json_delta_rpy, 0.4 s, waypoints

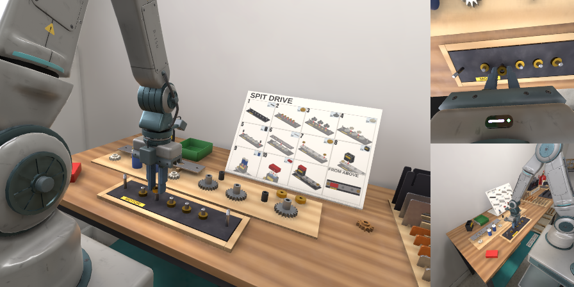R 392 41 901, 1 0 -100, 0 -100 0, 20. Base. Camera -69 -311 1220, 87 38 -32, 43 -90 9

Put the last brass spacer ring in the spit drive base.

{"arm": {"position": {"x": -0.6, "y": 0.2, "z": -10.9}, "grip": 0.11}}
